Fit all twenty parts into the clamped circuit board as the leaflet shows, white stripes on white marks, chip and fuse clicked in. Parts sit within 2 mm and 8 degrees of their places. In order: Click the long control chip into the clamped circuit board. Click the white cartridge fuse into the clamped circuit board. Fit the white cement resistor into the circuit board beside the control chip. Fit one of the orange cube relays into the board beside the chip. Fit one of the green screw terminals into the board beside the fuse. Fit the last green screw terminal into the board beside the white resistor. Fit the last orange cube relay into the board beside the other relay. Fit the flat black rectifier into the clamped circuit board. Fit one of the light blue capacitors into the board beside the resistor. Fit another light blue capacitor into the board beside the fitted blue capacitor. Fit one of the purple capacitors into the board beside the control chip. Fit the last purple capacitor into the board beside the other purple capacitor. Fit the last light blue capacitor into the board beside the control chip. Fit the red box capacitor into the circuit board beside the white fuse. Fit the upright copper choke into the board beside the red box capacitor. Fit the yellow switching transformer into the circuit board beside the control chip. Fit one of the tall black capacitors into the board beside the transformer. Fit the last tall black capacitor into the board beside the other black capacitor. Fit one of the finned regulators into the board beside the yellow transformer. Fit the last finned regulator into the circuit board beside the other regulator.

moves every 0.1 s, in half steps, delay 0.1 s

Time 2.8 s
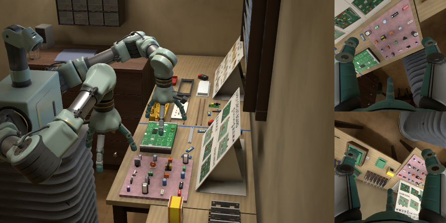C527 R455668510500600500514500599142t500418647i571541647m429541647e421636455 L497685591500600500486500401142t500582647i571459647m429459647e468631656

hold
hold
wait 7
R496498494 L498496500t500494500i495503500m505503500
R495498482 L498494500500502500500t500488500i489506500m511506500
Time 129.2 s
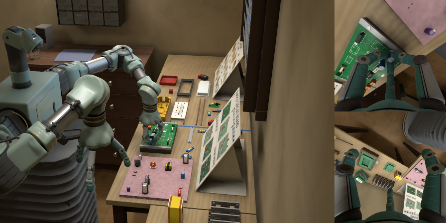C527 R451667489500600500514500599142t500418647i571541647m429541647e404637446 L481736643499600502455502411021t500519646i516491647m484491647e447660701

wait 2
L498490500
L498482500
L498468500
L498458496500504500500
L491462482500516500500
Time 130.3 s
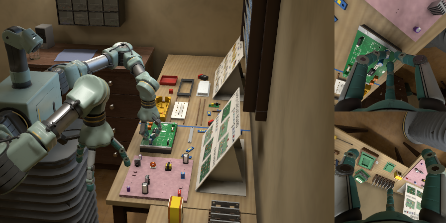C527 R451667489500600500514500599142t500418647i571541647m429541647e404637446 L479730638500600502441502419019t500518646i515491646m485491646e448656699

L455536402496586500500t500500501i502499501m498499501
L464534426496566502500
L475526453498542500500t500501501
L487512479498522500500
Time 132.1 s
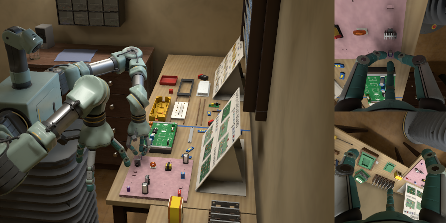C527 R451667489500600500514500599142t500418647i571541647m429541647e404637446 L470737620500600500407500464019t500518647i515491647m485491647e459658687

L498520500
L498522500
L498518502
hold
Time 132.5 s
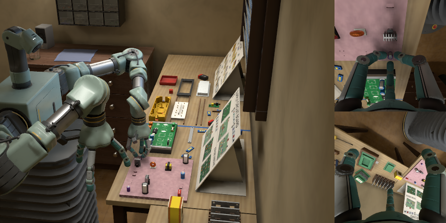C527 R451667489500600500514500599142t500418647i571541647m429541647e404637446 L470740620500600500407500464019t500518647i515491647m485491647e459660686

L498504500
hold
hold
Lt500496500i496502500m504502500
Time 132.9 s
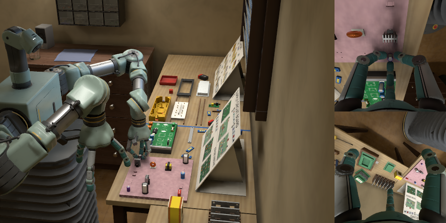C527 R451667489500600500514500599142t500418647i571541647m429541647e404637446 L470742620500600500407500464019t500518647i515491647m485491647e459661686

Lt500495500m505503500
Lt500495500i495503500
Lt500495500i495503500m505503500
Lt500499499i499501499m502501499
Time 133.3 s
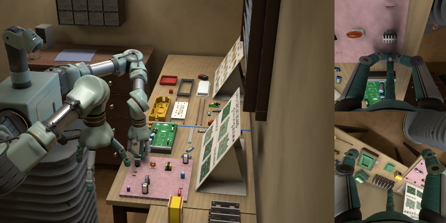C527 R451667489500600500514500599142t500418647i571541647m429541647e404637446 L470742620500600500407500464011t500513647i512493647m489493647e460661686

Lt500496498i495503497m506503497
Lt500494497i493504495m508505495
Lm507504496
hold
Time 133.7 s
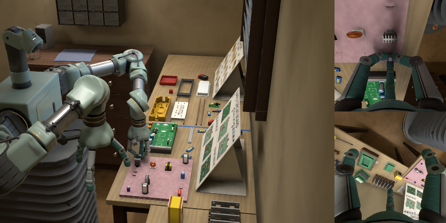C527 R451667489500600500514500599142t500418647i571541647m429541647e404637446 L470742620500600500407500464009t500513647i511494646m490494647e460661686

hold
L498488502
L500474504
L503446518
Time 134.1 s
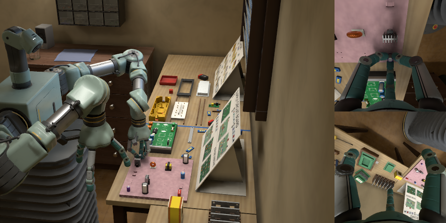C527 R451667489500600500514500599142t500418647i571541647m429541647e404637446 L470741620500600500407500464009t500512647i511493646m490494647e459661686

L508424538
L518420575
L528432611
L536456642
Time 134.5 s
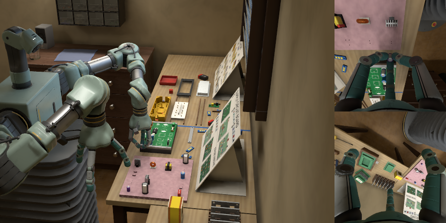C527 R451667489500600500514500599142t500418647i571541647m429541647e404637446 L472730627500600500407500464009t500512647i511493646m490494647e455654691

L539478658
L541492666
L541498666502500500500
L541504662
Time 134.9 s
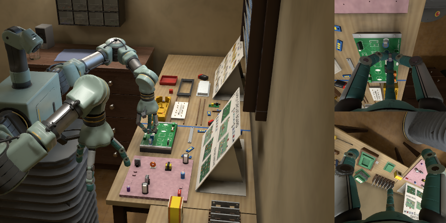C527 R451667489500600500514500599142t500418647i571541647m429541647e404637446 L480727655500600499407499463009t500512647i511493646m490494647e436654709

L538512652
L531528623
L521540587
L511540547
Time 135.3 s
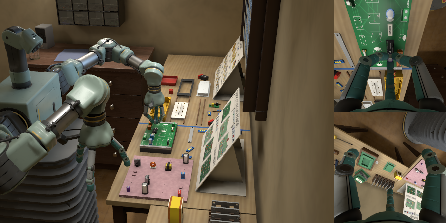C527 R451667489500600500514500599142t500418647i571541647m429541647e404637446 L486729675500600499407499464009t500512647i511493646m490494647e428656714

L503530520
L500516506
hold
hold
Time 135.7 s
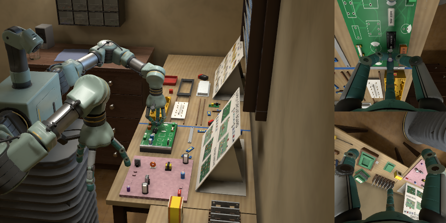C527 R451667489500600500514500599142t500418647i571541647m429541647e404637446 L487735680500600500407500464009t500512647i511493646m490494647e427658714

hold
hold
hold
L498496498
L498496496
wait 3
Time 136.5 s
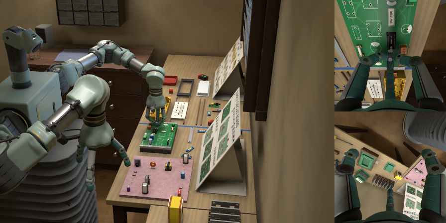C527 R451667489500600500514500599142t500418647i571541647m429541647e404637446 L487735679500600500407500464009t500512647i511493646m490494647e428658714

L498498500502498502500e512492493
L498498500504498502500
L498500500
hold
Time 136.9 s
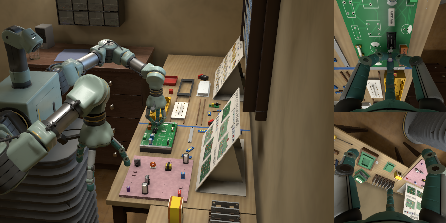C527 R451667489500600500514500599142t500418647i571541647m429541647e404637446 L487735679499600502407500463009t500512647i511493646m490494647e429657714

L498502498
L498504498
L498506498
L498506500
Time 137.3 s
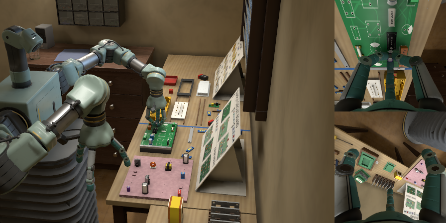C527 R451667489500600500514500599142t500418647i571541647m429541647e404637445 L487736679499600502407500463009t500512647i511493646m490494647e429657713

L498504500
hold
Lt500495497i494503497
hold
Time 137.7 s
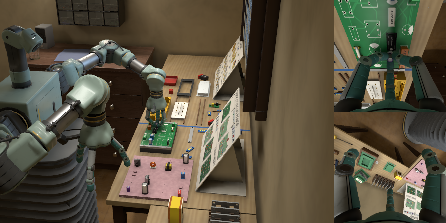C527 R451667489500600500514500599142t500418647i571541647m429541647e404637445 L487737679499600502407500463009t500512647i511493646m490494647e429658713

hold
L498498500
L498500500t500496498i496503498m505503497
Lt500499499i499501499m502501499
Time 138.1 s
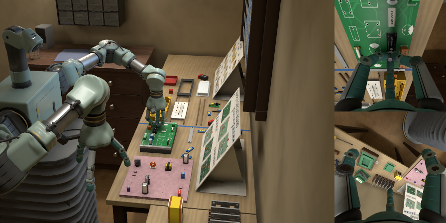C527 R451667489500600500514500599142t500418647i571541647m429541647e404637445 L487737679499600502407500463009t500512646i511493646m490494647e429658713

Lt500501500i501500500m499500500
Lt500502500i502499500m498499500
hold
Lt500501500i501499500
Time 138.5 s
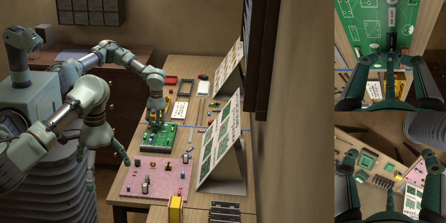C527 R451667489500600500514500599142t500418647i571541647m429541647e404637445 L487737679499600502407500463012t500514646i513493646m488493647e429658713

Lm498499500
hold
Lt500501500
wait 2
L498490500
L498480498
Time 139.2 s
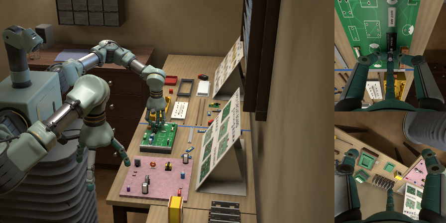C527 R451667489500600500514500599142t500418647i571541647m429541647e404637445 L487737679499600502407500463015t500516646i514492647m486492647e429658713

L498462496500498500500
L495450488500494500500t500502500i502499500m498499500
L490456462500478500500
L482470431500458500500
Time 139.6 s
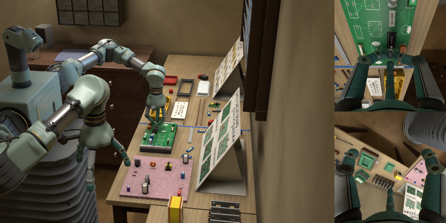C527 R451667489500600500514500599142t500418647i571541647m429541647e404637445 L486731678499600502409500459018t500517646i515491646m485492647e428656714

L476484393500434500500
L471492365498418500500
L468496346498406500500e575496450
L463498338498400500500e585500439
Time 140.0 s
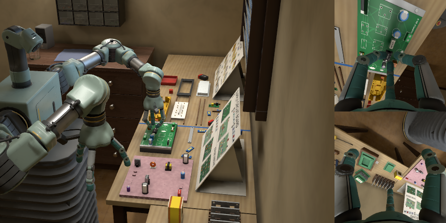C527 R451667489500600500514500599142t500418647i571541647m429541647e404637446 L482729658499600501432500427020t500518646i515491647m484491647e436655709

L463498336498398500500e592504427
L461498336498398498500e596510415
L461498336498398498500
L461498336498396498500
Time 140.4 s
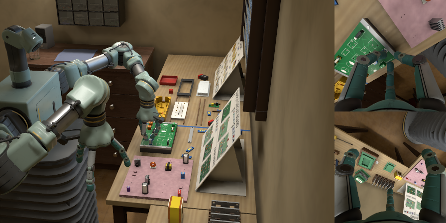C527 R451667489500600500514500599142t500418647i571541647m429541647e404637445 L477729632499600501482500402020t500518646i515491647m484491647e452656696

L463498336498396500500
L463498338498396500500
L463498338498398500500
L463498338500398500500
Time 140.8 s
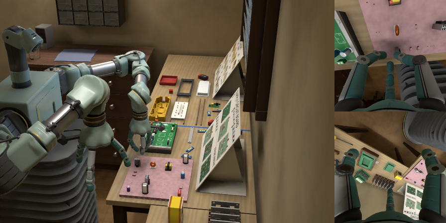C527 R451667489500600500514500599142t500418647i571541647m429541647e404637445 L472729609499600500531500405020t500518646i515491647m484491647e463660681

L463504336500398500500
L463510338500398498500
L464524348500404498500
L467536366498414498500
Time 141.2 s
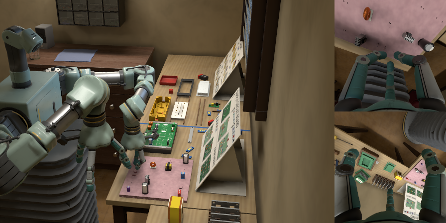C527 R451667488500600500514500599142t500418647i571541647m429541647e404637445 L466730582500600501577500437020t500518646i515491647m484491647e474667655

L475536401498436500500
L485528439498458500500
L492514472
hold
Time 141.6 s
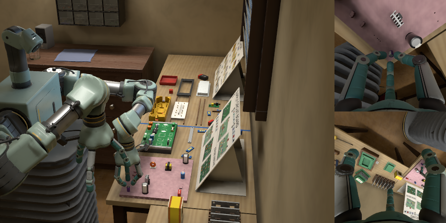C527 R451667488500600500514500599142t500418647i571541647m429541647e404637445 L462736566500600500594500467020t500518646i515491647m484491647e475675636

hold
hold
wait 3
L498498504
hold
